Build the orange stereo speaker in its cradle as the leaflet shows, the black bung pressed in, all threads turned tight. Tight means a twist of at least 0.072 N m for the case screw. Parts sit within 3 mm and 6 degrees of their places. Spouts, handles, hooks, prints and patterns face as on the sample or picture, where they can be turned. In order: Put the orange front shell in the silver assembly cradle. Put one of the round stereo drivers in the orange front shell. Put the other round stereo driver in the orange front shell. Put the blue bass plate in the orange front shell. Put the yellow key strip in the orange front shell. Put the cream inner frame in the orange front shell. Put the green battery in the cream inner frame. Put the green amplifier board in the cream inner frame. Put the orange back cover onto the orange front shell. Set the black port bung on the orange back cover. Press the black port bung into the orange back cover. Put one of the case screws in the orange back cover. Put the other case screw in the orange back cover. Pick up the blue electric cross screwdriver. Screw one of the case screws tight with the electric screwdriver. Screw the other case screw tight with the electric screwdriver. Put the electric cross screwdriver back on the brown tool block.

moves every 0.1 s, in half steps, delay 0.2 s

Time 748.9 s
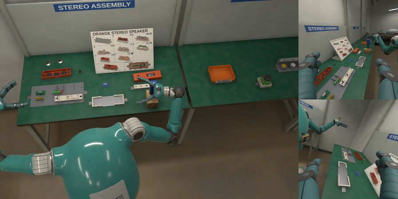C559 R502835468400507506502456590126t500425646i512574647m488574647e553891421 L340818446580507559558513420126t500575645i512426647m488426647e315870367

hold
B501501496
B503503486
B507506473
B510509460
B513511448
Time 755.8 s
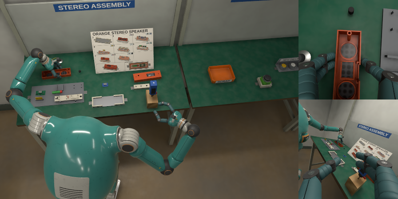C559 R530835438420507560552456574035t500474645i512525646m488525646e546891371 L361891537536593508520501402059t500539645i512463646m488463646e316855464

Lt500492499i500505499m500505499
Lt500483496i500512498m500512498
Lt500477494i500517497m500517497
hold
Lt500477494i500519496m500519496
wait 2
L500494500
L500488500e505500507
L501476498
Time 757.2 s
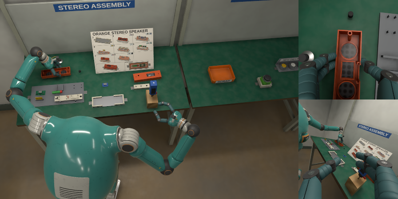C559 R530835438420507560552456574035t500474645i512525646m488525646e546891371 L362886537536593508521501402052t500535645i512466646m488466646e316854465

L529490477498468499500
L535496477498464499500
L535500477500464500500
L535500477498464499500
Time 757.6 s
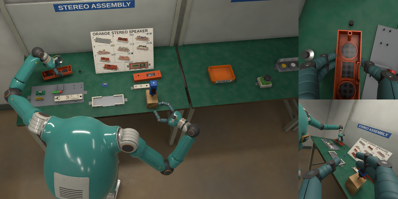C559 R530835438420507560552456574035t500474645i512525646m488525646e546891371 L367881533534593515538501407052t500535645i512466646m488466646e314853463

L533500475498464499500e503512497
L533500475500464500500e507516501
L535500477500464500500e509512505
L535500477497464500500
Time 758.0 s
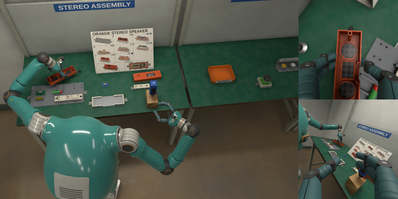C559 R530835438420507560552456574035t500474645i512525646m488525646e546891371 L374881528529593523562500421052t500535645i512466646m488466646e313855461

L535500477498464499500
L535500477500464500500
L535498477500464500500
L536498475497464500500e524498525
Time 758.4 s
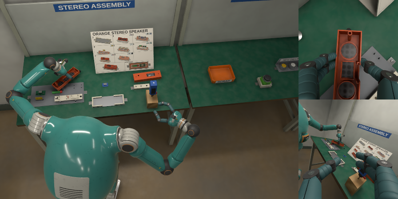C559 R530835438420507560552456574035t500474645i512525646m488525646e546891371 L382881524522593530581500441052t500535645i512466646m488466646e316857463

L535500477497462500500e522486526
L535500477500462500500e524480528
L535498477500464500500e527480530
L535498477498464499500e533480532
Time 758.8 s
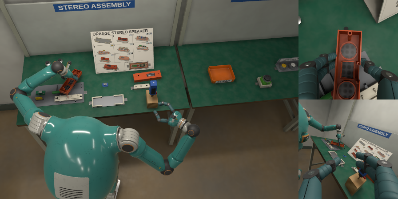C559 R530835438420507560552456574035t500474645i512525646m488525646e546891371 L389881519512593535594500466052t500535645i512466646m488466646e321857468

L536498478498464499500e537480533
L535498477500464500500e543484533
L535500477499464502500e547482534
L535500477497462500500e549480532
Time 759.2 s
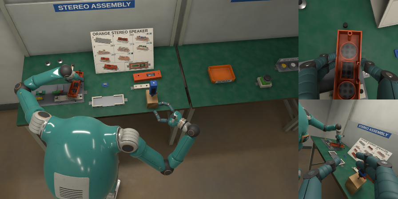C559 R530835438420507560552456574035t500474645i512525646m488525646e546891371 L397881514503593537600500493052t500535645i512466646m488466646e327852475

L535498480498462499500e550480531
L535498480500464500500e551480529
L535498477500464500500e554484526
L535498477500464500500e552474525
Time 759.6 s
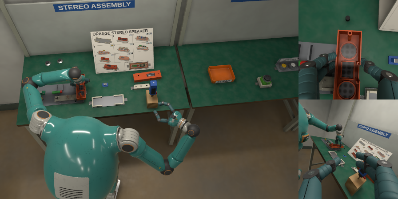C559 R530835438420507560552456574035t500474645i512525646m488525646e546891371 L405880509492593536598500521052t500535645i512466646m488466646e338848482

L536498478500464500500e551462524
L536498478498462499500e553460520
L533498478498462499500e551462516
L533498478499464502500e551466514
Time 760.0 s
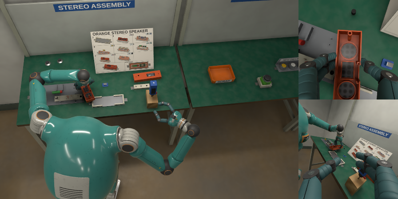C559 R530835438420507560552456574035t500474645i512525646m488525646e546891371 L412880504483593533589500547052t500535645i512466646m488466646e350842488

L535498480500464500500e554470510
L536498478500464500500e552476509
L535498477500464500500e552480506
L533496478500464500500e549476504
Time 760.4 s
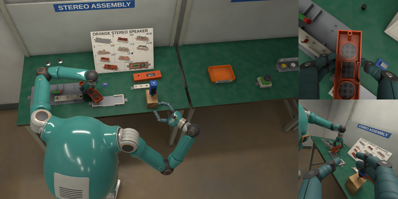C559 R530835438420507560552456574035t500474645i512525646m488525646e546891371 L420880499474593527572500569052t500535645i512466646m488466646e361835491

L535496480500464500500e546472501
L535498480500464500500e547474500
L536498478498462499500e544468497
L533500478498462499500e542470496
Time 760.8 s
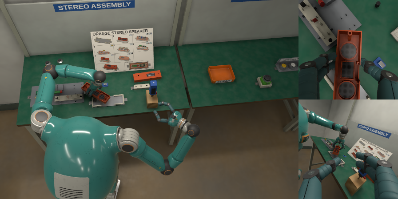C559 R530835438420507560552456574035t500474645i512525646m488525646e546891371 L427879494467593519550500586052t500535645i512466646m488466646e372830492

L535498480501464498500e541472495
L533498478500464500500e539474493
L533496478500464500500e538472492
L533500478500466500500e536474491
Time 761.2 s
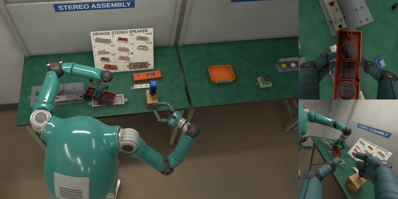C559 R530835438420507560552456574035t500474645i512525646m488525646e546891371 L435879490464593509524500597052t500535645i512466646m488466646e382823492

L532502480500468500500e535474490
L527506486500472500500e529476490
L519518490498478499500e522480492
L512522492498488499500e515484494
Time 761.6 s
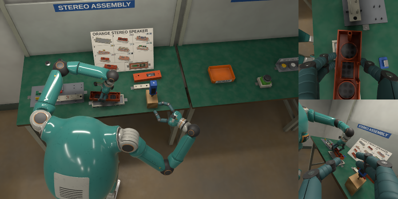C559 R530835438420507560552456574035t500474645i512525646m488525646e546891371 L443879485462593500498499600052t500535645i512466646m488466646e390817490

L505524497500494500500e507500498
L501520498e503504500
L500514500e500502500
Le500502500
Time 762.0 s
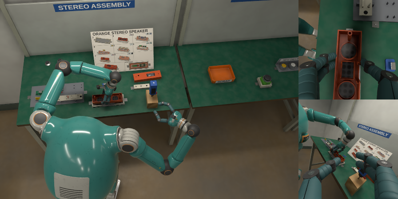C559 R530835438420507560552456574035t500474645i512525646m488525646e546891371 L445884483463593495487500599052t500535645i512466646m488466646e394815489

hold
L500500500
hold
hold
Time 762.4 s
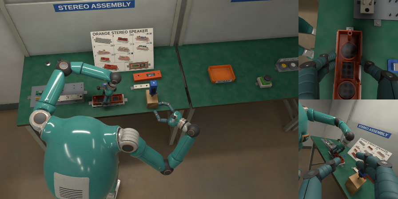C559 R530835438420507560552456574035t500474645i512525646m488525646e546891371 L445885483463593495486500599052t500535645i512466646m488466646e394815489

hold
L500502503500500497500
L500506503500498497500
L500510500
L500514500
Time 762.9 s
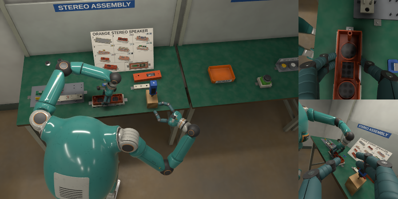C559 R530835438420507560552456574035t500474645i512525646m488525646e546891371 L445886483463593495487500599052t500535645i512466646m488466646e394816489

L500514500
L500510500
L500506500
hold
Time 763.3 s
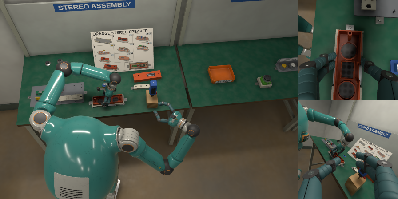C559 R530835438420507560552456574035t500474645i512525646m488525646e546891371 L445888483464593495486500599052t500535645i512466646m488466646e394817489

hold
L500502500t500488498i500509499m500509499
Lt500499500i500500501m500501500
Lt500501500i500499500m500499500
Lt500502500i500498500m500497500
Lt500503500i500497500m500497500
Lt500502500i500498500
hold
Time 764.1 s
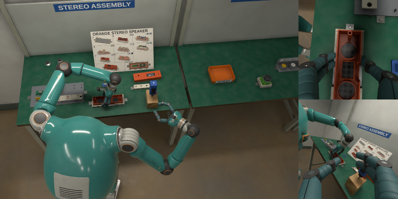C559 R530835438420507560552456574035t500474645i512525646m488525646e546891371 L445889483464593495486500599057t500538645i512463647m488463647e394818489

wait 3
L500494500
L500488500
L499474502
L492464506t500496500i500504500m500504500
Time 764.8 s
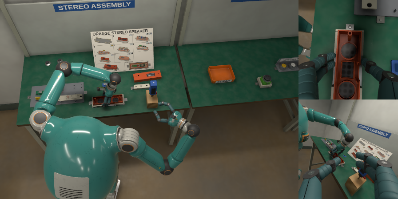C559 R530835438420507560552456574035t500474645i512525646m488525646e546891371 L445888483464593495486500599060t500539645i512462647m488462647e394817489

L477458515498504499500t500488500i500512500m500512500
L461458528500506497500t500488500i500512500m500512500
L443468541501506496500t500488500i500513500m500512500
L428480552501508496500t500498499i500503499m500502499
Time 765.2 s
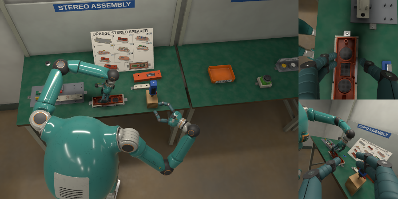C559 R530835438420507560552456574035t500474645i512525646m488525646e546891371 L442880486465593495488501599047t500532645i512469647m488468647e390813489

L420492559498508496500t500493499i500506499m500505499
L418498559498510496500t500499500i500501500m500501500
L416500561499510494500t500495499i500505499m500504499
L416500561499510494500t500499501i500502501m500502501
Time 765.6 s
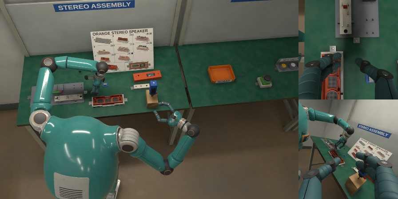C559 R530835438420507560552456574035t500474645i512525646m488525646e546891371 L426877497468595497493501600030t500524645i512477646m488476646e374810490

L416500561499510494500t500498500i500502500m500502500
L416500561501510496500t500493498i500505499m500505499
L416500561501510496500t500501500i500499500m500501500
L416500561499510494500t500502501i500499500
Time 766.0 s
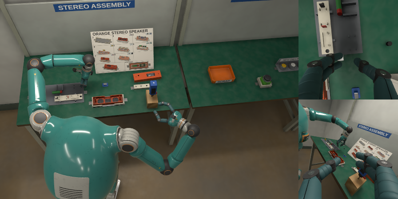C559 R530835438420507560552456574035t500474645i512525646m488525646e546891371 L407877510472596498501502600025t500521645i512480647m488478646e355811488

L416500561499508494500e444498477
L418500562499508494500
L418498562499510494500
L418498562499510494500
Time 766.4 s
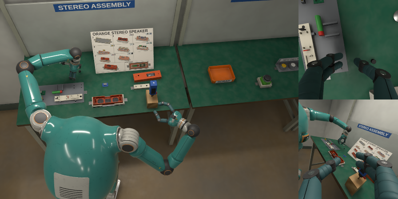C559 R530835438420507560552456574035t500474645i512525646m488525646e546891371 L388877523476597499508503600025t500522645i512480646m488479646e342812484

L416500561501510496500
L416502561501510496500
L416500561499510494500
L415500562498510496500
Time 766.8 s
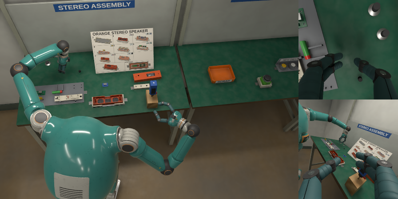C559 R530835438420507560552456574035t500474645i512525646m488525646e546891371 L370877537480598500515503599025t500522645i512480646m488479646e334814480

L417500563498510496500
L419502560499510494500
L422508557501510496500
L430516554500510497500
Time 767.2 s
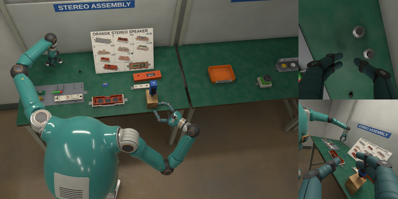C559 R530835438420507560552456574035t500474645i512525646m488525646e546891371 L351877550484599499523504597025t500522645i512480646m488479646e333817480

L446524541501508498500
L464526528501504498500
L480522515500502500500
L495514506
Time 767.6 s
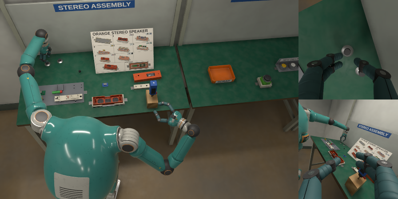C559 R530835438420507560552456574035t500474645i512525646m488525646e546891371 L337881559487599500529504596025t500522645i512480646m488479646e339822484

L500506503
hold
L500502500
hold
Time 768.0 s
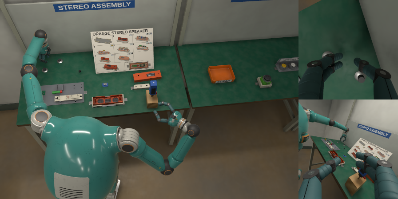C559 R530835438420507560552456574035t500474645i512525646m488525646e546891371 L336883561487599500529504596025t500522645i512480646m488479646e343824486

hold
L499494494
L497486487
L494478469
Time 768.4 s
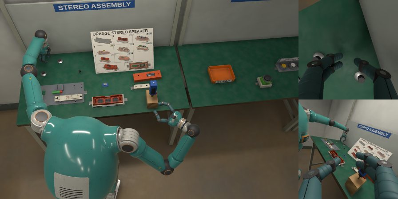C559 R530835438420507560552456574035t500474645i512525646m488525646e546891371 L336883561487599500529504596025t500522645i512480646m488479646e342825486

L492474450e425464456
L489480431e418466445
L490496421e420476440
L490514427e435488447
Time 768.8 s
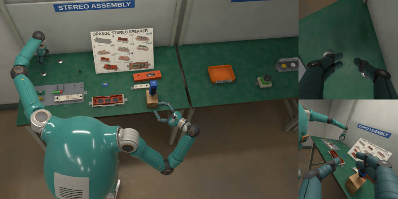C559 R530835438420507560552456574035t500474645i512525646m488525646e546891371 L335879553486599501529503596025t500522645i512480646m488479646e332820480

L492524447
L497526469
L500518487
L500510497500500500500
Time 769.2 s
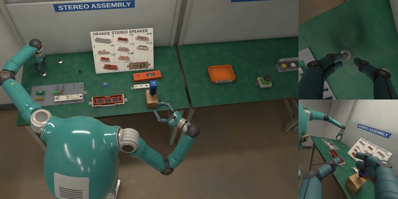C559 R530835438420507560552456574035t500474645i512525646m488525646e546891371 L333882539487599501529503596025t500522645i512480646m488479646e318816468

hold
hold
L500500500
L501504498
L500506497
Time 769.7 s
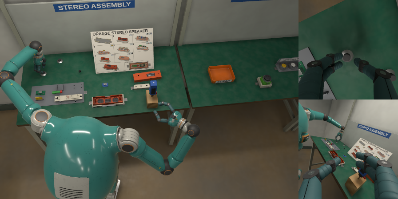C559 R530835438420507560552456574035t500474645i512525646m488525646e546891371 L333884538487599501529503596025t500522645i512480646m488479646e316817467

L500512497
L501518496
L501522496
L498522499
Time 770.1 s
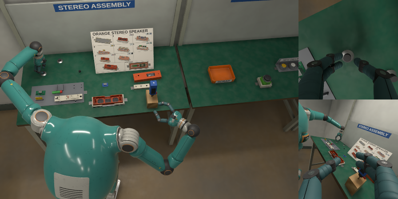C559 R530835438420507560552456574035t500474645i512525646m488525646e546891371 L333885537487599501529503596025t500522645i512480646m488479646e316817467

L500518500
L502510501
L500504500
L500502500
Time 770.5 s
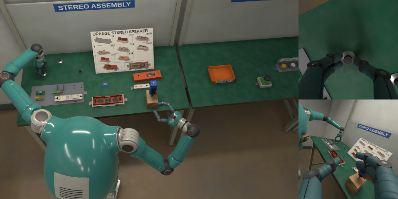C559 R530835438420507560552456574035t500474645i512525646m488525646e546891371 L333890537487599500529503596025t500522645i512480646m488479646e316819467

Lt500496500i500503500m500503500
Lt500495500i500504500m500504500
Lt500495500i500504500m500504500
Lt500495500i500504500m500504500
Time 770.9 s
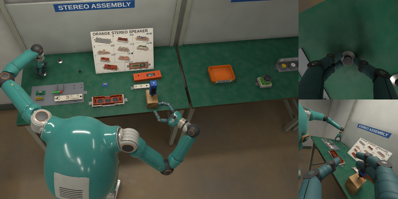C559 R530835438420507560552456574035t500474645i512525646m488525646e546891371 L333890537487599501529503596022t500520645i512481646m488481646e316819467

Lt500495500i500504500m500504500
Lt500498500i500504500m500504500
Lt500498499i500501500m500501500
Lt500493497i500504498m500504498
Lt500488495i500508497m500508497
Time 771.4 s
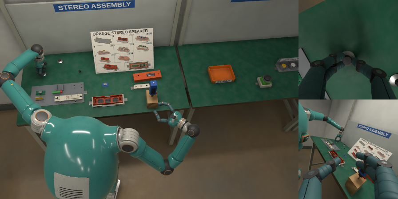C559 R530835438420507560552456574035t500474645i512525646m488525646e546891371 L333890537487599501529503596014t500515646i512485647m488485647e316819467

Lt500487494i500509496m500509496
Li500510497m500509497
Lt500488495i500510496
hold
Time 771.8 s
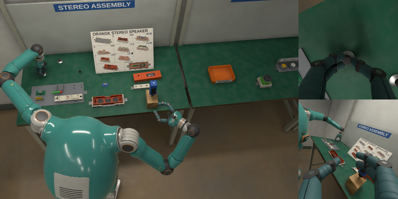C559 R530835438420507560552456574035t500474645i512525646m488525646e546891371 L333890537487599501529503596011t500513645i512485646m488485646e316819467

hold
L500494500
L500486500
L501474498
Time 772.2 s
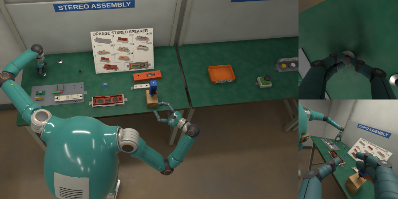C559 R530835438420507560552456574035t500474645i512525646m488525646e546891371 L333890537487599501529503596011t500513645i512485646m488486646e316819467

L504464498500498500500
L516452493499494502500
L528444484499488502500
L546446476500480500500
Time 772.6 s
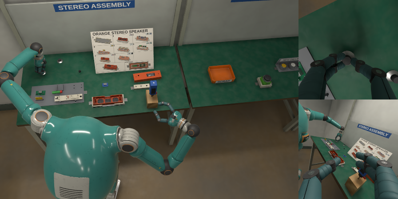C559 R530835438420507560552456574035t500474645i512525646m488525646e546891371 L333885537487599500529503596011t500513645i512485646m488486646e316817467

L559456469498474499500
L570470462498470499500e509480502
L577482460500466500500
L580492457500464500500
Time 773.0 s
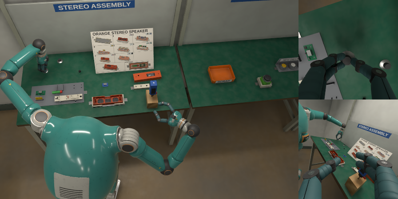C559 R530835438420507560552456574035t500474645i512525646m488525646e546891371 L343874532486599498515504599011t500513645i512485646m488486646e316813466

L582500457498464499500
L582502457498464499500
L580500457498464499500
L580498457498464499500
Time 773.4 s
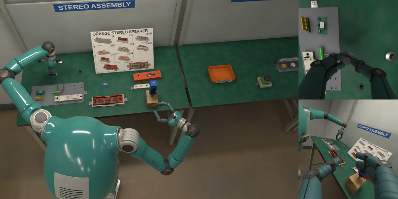C559 R530835438420507560552456574035t500474645i512525646m488525646e546891371 L360872523488599496489503599011t500513645i512485646m488486646e319811468

L581500455498464499500
L581500455500464500500e535490524
L580500457500464500500e538488523
L581500458500464500500e539492525
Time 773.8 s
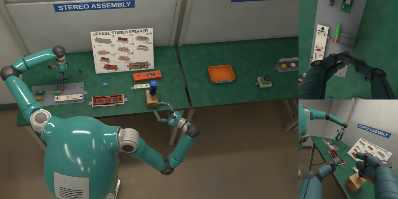C559 R530835438420507560552456574035t500474645i512525646m488525646e546891371 L378872513490599492463503593011t500513645i512485646m488486646e325811473

L580500457497464500500e544494526
L581498458498464499500
L581500455500464500500
L581500455500464500500
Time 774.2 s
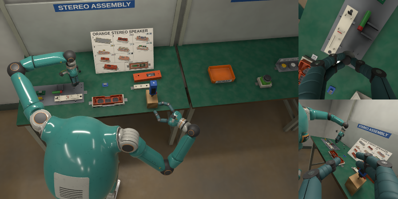C559 R530835438420507560552456574035t500474645i512525646m488525646e546891371 L396872504492599490439503579011t500513645i512485646m488486646e334808478

L580500457500464500500
L580500457500464500500
L580500457498464499500
L578506458498466499500e561490514
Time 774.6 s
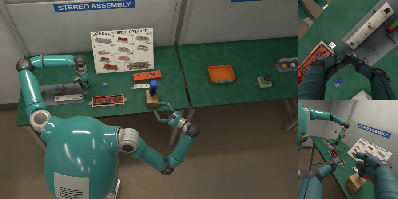C559 R530835438420507560552456574035t500474645i512525646m488525646e546891371 L415872495495599489420503560011t500513645i512485646m488486646e345807484

L573514462500468500500
L557524469500474500500
L539532478501482498500t500489496i500510496m500509496
L522536489501490498500
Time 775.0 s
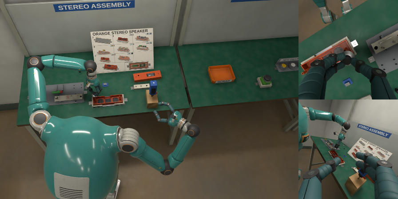C559 R530835438420507560552456574035t500474645i512525646m488525646e546891371 L432873486498599488408503538011t500513645i512485646m488486646e359805487

L509532495500496500500
L503524500
L500514500
hold
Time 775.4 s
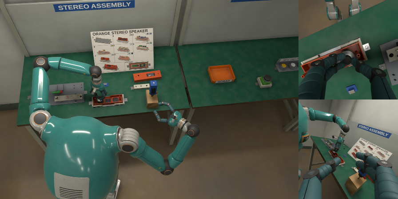C559 R530835438420507560552456574035t500474645i512525646m488525646e546891371 L438881483499599488404503530011t500514645i512486646m488486646e365808489

hold
hold
L499500502501500498500
L499502502
L500508500501500498500
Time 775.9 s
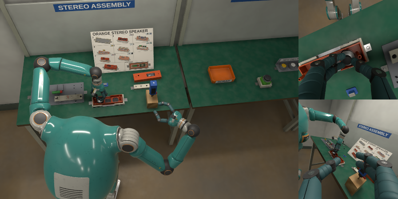C559 R530835438420507560552456574035t500474645i512525646m488525646e546891371 L438882483499599488404503530011t500514645i512486646m488486646e365809489

L500512500501500498500
L500516500501500498500
L500518500
L500518500
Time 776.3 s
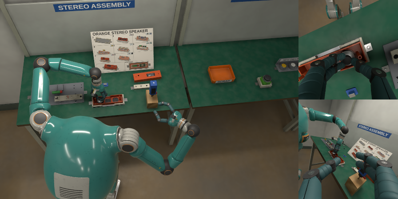C559 R530835438420507560552456574035t500474645i512525646m488525646e546891371 L438884483500599489405504530011t500514645i512486646m488486646e364810489

L500516500
L500510500
L502506501
hold
